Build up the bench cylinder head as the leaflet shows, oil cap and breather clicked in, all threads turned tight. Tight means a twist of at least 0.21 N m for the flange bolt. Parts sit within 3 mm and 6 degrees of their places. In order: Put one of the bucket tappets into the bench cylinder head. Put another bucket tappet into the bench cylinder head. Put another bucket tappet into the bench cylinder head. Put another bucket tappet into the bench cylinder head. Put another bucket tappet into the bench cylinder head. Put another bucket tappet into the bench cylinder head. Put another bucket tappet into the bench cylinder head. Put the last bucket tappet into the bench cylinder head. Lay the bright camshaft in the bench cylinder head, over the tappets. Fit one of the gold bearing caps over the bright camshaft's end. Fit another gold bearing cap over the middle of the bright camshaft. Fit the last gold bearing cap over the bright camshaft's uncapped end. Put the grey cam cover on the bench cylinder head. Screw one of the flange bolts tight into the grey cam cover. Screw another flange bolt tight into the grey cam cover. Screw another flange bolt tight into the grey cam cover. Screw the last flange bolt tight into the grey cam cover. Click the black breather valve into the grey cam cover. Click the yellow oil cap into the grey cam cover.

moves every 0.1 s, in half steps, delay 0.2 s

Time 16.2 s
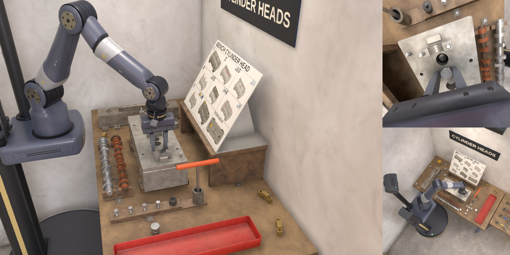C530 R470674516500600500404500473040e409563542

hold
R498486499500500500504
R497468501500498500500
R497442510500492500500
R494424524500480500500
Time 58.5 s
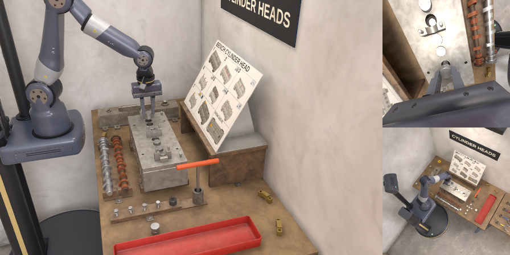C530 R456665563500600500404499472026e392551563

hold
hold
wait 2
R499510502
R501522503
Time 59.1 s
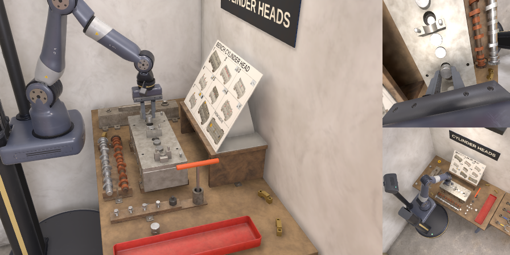C530 R456667563500600500404500472026e393552563

R501524503
R500520500
R498518499
R500514500
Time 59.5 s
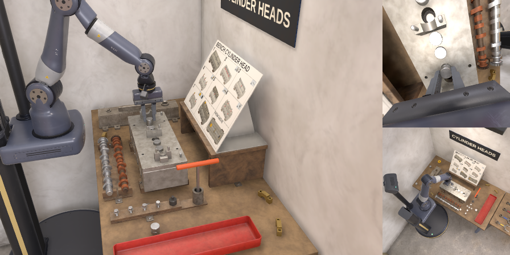C530 R456672564500600500404500472026e397553563

R500508500
hold
hold
hold
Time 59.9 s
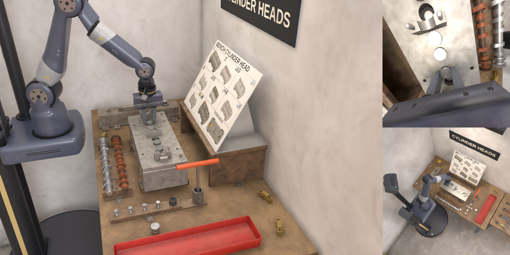C530 R456674564500600500404500472026e398554563

hold
hold
hold
hold
R499500502500500500514
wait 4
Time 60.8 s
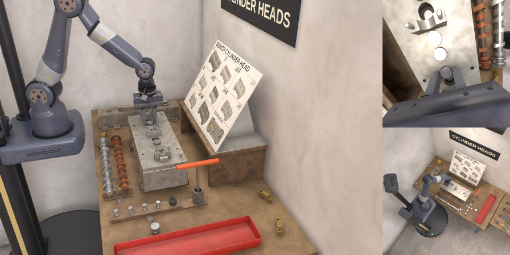C530 R456674564500600499404500472040e399554564

hold
R498486499500500500504
R500468500500498500500
R500440504501494498500
R499418515500488500500
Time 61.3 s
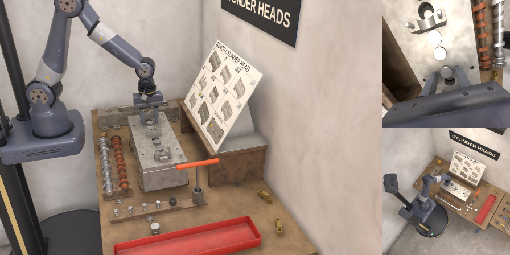C530 R457671564500600500404500472044e396553564

R498420544500468500500
R501438572500446500500
R503472591500432500500
R504506598500426500500
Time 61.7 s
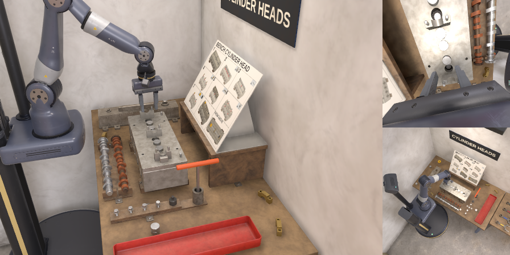C530 R457657571500600500411500455044e387549566

R503526603502422501500
R503536605502420501500
R503538603500422500500
R503538605500422500500
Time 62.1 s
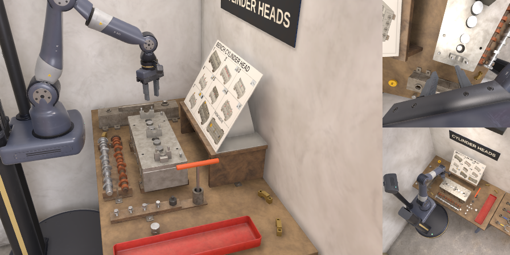C530 R458658593500600500449500414044e392552574

R503536605502422501500
R503536603502422501500
R503534600503422499500
R503534600503424499500
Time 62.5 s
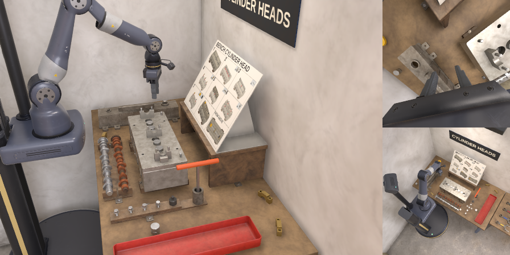C530 R459667616500600499506499400044e400558586

R503534600503424499500
R503536600500422500500
R502536602500422500500
R503536605502422501500
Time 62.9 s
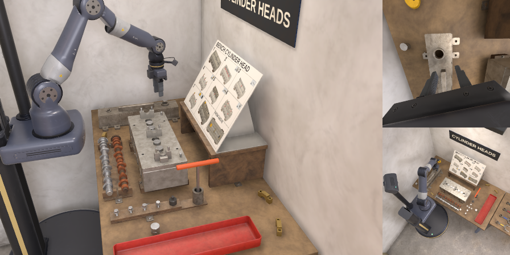C530 R460674638500600500561500420044e405567600

R503534600503424499500
R503536600503422499500
R503538591501430498500
R503540573501444498500
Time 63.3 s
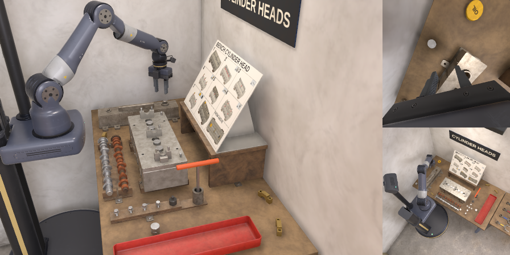C530 R461683661500600500595500468044e410580614

R500536540502466501500
R499530511502488501500
R501514498
R499502497
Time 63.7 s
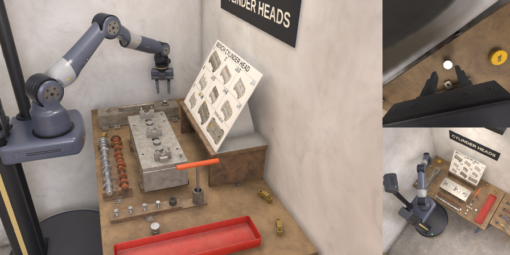C530 R462692674499600500600501503044e412591621

hold
hold
hold
hold
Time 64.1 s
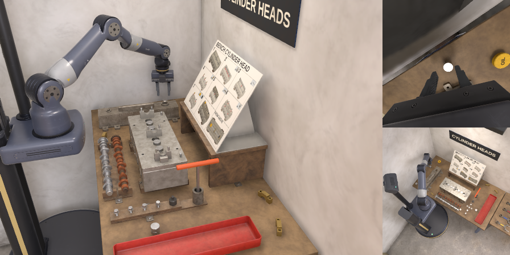C530 R462693674500600500600500502044e412591621

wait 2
R500496496
hold
R499498497
hold
R499500497
R502508496
R505518496
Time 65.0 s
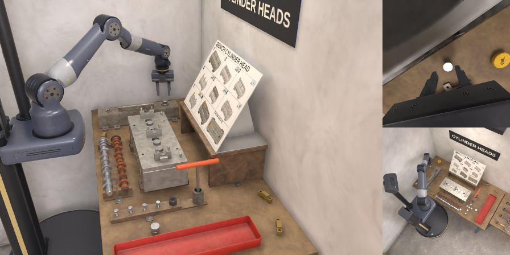C530 R462693674500600500600500502044e412591621

R506526496
R504530497
R501528498
R499520497
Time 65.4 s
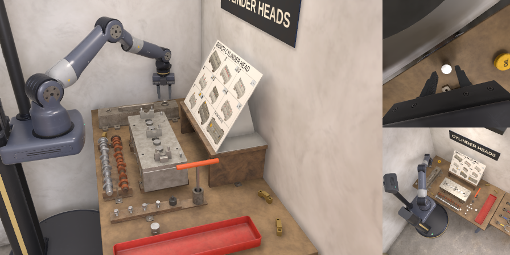C530 R463698674500600500600500503044e414594622

R499510497
hold
hold
hold
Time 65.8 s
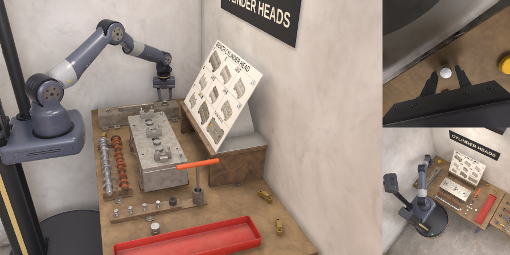C530 R463702674500600500600500502044e414596623

R498496499500500500473
hold
R499498497
hold
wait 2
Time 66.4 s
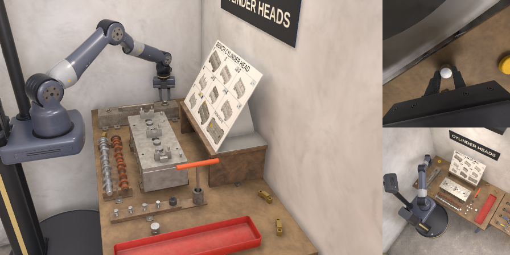C530 R463701674500600500600500503027e414596623

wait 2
R499486497
R499468497
R499438493
R497416483
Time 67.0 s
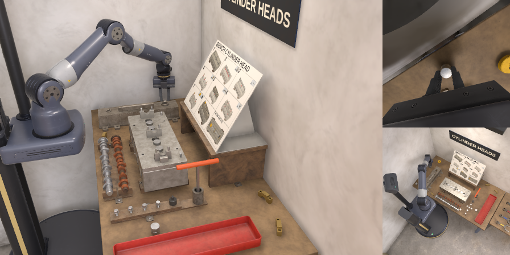C530 R463697674500600500600500502026e414594622

R496408460500496500500
R493412438500494500500
R493426418500494500500
R493444404498494499500
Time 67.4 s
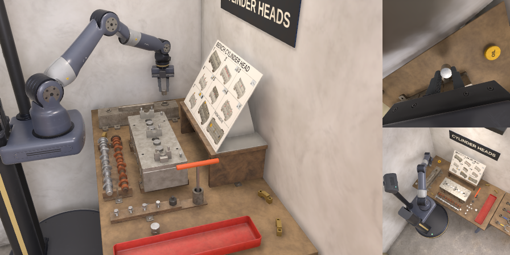C530 R463680666500600500600500505026e409580614

R492456397498492499500
R489462393500492500500
R491464390499492502500
R492466393499492502500
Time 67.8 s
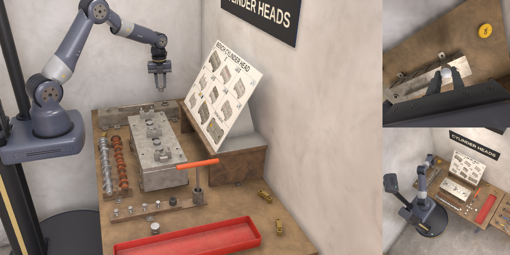C530 R461670644501600500599499510026e404566600

R490466392500492500500
R490464392500492500500
R492464393498494499500
R492466393498494499500
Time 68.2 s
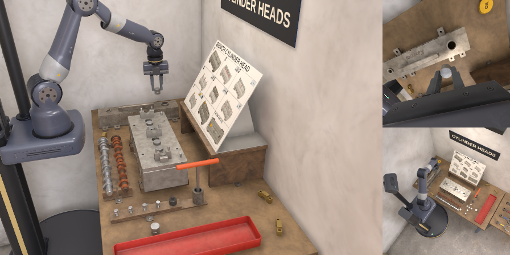C530 R459663621500600501599500516026e397557586

R491466394498492499500
R492464393499492502500
R493464391499492502500
R491470394500492500500
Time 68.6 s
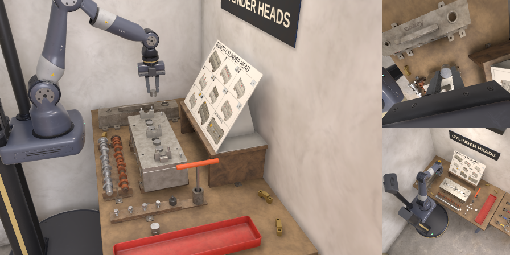C530 R457655598500600500598500522026e389551574

R491482399498492499500
R494502411498494499500
R497528436
R498548461500498500500
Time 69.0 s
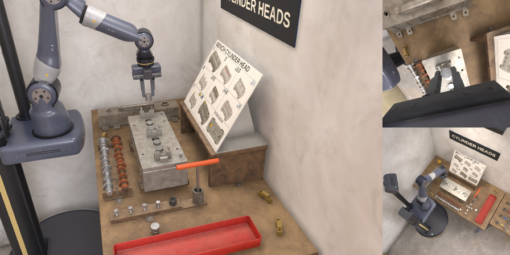C530 R455652576500600500596500527026e383548567

R499556479
R499552493
R501540498498500499500
R500530500
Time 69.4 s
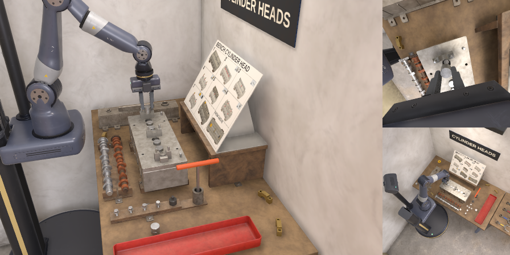C530 R454663571500600500596500528026e389550566

R498516499
R498504499
hold
hold
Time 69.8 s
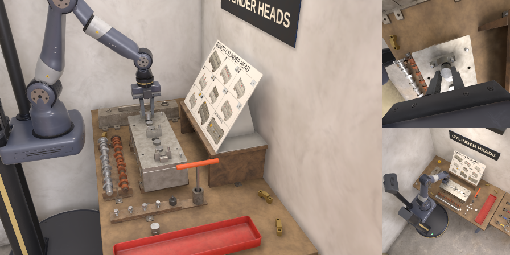C530 R454667571500600500596500528026e392551566

hold
hold
R500498500
R499500502
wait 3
R501508498502500501500
R499520497
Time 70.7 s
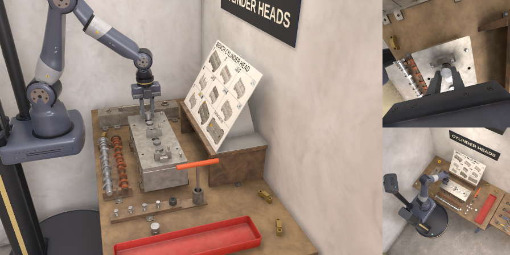C530 R454668571500600500596500528026e392551566

R499522497
R498520499
R500518500
R500514500
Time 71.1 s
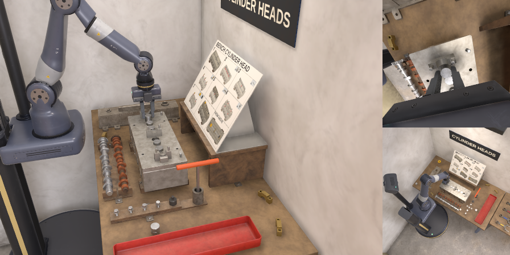C530 R454671571500600500596500528026e395553566

hold
hold
hold
R500500500500500500514
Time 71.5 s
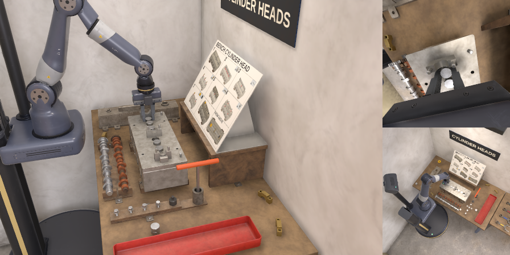C530 R454674571500600500596500528026e397553566

hold
hold
hold
hold
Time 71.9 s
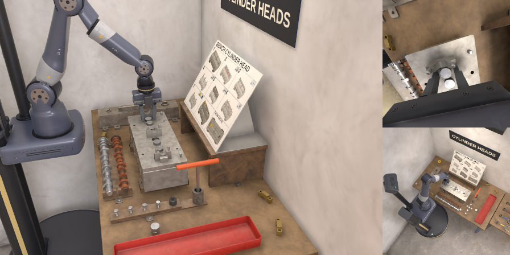C530 R454674571500600500596500528040e397553566

hold
R498486499500500500504
R497470501
R493448505
R484430514502500501500
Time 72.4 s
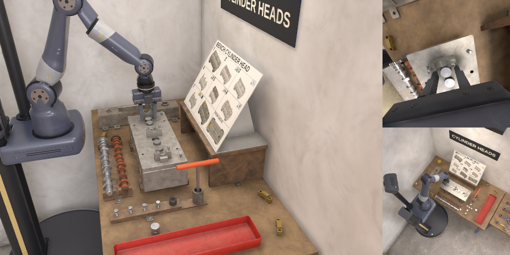C530 R454671571500600500596500528044e395552566

R466434536
R446454558504500502500
R434482572
R430502576504500502500
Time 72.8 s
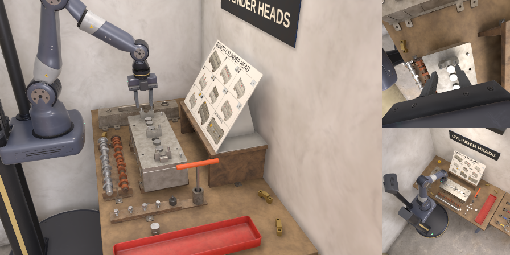C530 R448658579499600502596500528044e382548567

R428512580506498501500
R429514578506500501500
R429514578504500502500
R428514580504500502500
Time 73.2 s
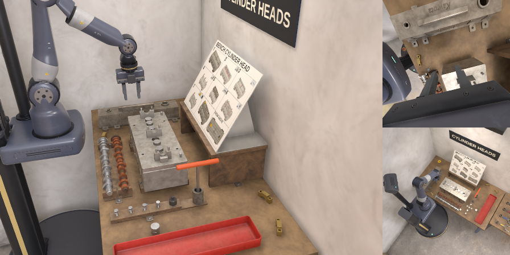C530 R432660596499600504596500528044e373546570

R429516578505500503500
R428516580505500503500
R428514580505500503500
R429514578506500501500
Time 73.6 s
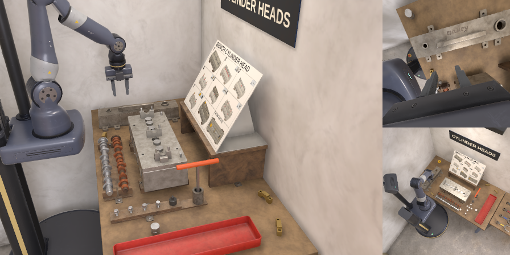C530 R417663614498600506596500528044e370546573

R430514579506500501500
R428514580505500503500
R430516579505500503500
R433518578505500503500
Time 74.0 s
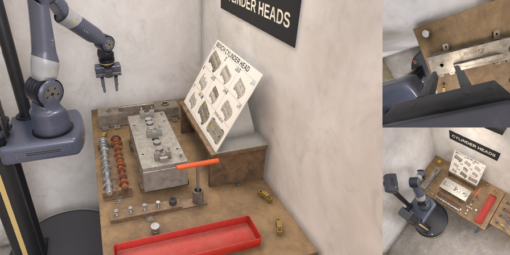C530 R401666631497600510596500529044e369546578

R433530574
R442542565504500502500
R456556551
R467568537504500502500
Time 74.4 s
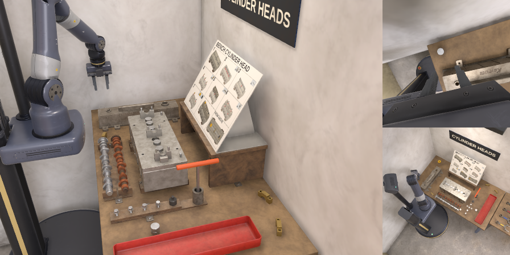C530 R388672647496599512596500529044e369549590

R479572523
R489570512
R495554504
R500534500
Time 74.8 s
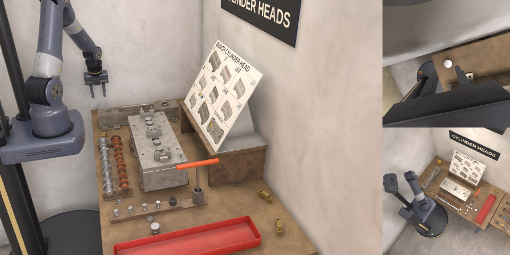C530 R383688653496599513596500529044e372556606

R501516498
hold
hold
hold
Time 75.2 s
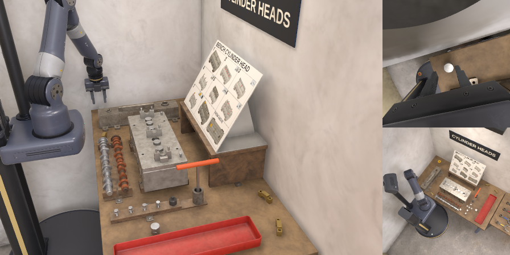C530 R382692653496599513596500529044e373559610

hold
R504508497
R507518499503500499500
R509528500
R505532498
R503528499
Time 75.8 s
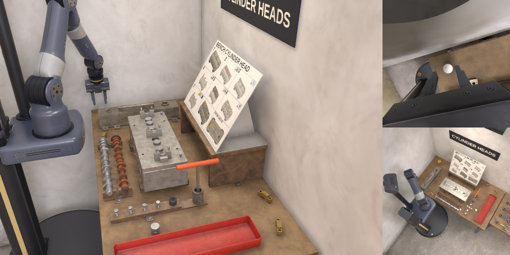C530 R383695654496599514596500529044e375561613

R501520498
R499510497
R499504497500502500500
hold
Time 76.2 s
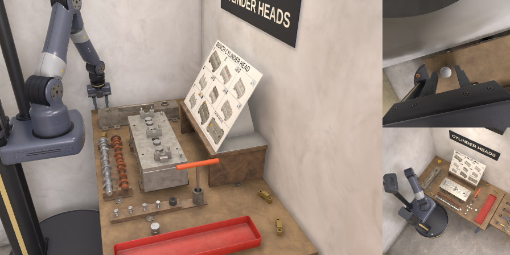C530 R384701654496599514596500529044e376564617

hold
R501498498500500500473
hold
hold
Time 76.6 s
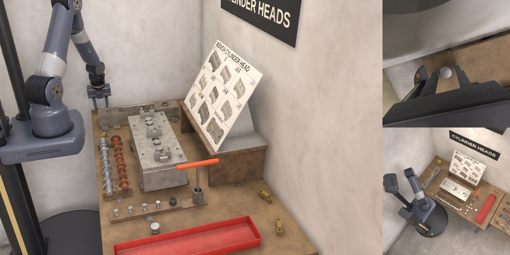C530 R384701654496599514596500528044e376564617

hold
hold
hold
hold
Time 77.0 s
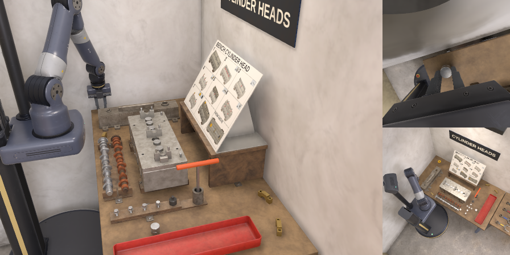C530 R384701654496599514596500528026e376564617

hold
R498486499
R498468499
R499440497
R502416496
R504402493
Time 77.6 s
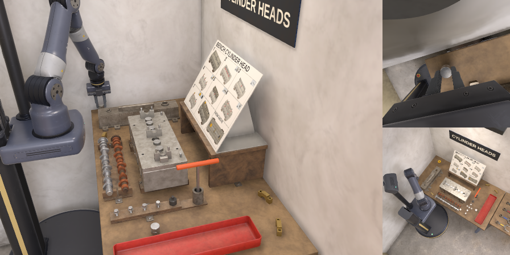C530 R384694654496599514596500528026e374560611

R506394488
R515394476
R526402462
R541422442
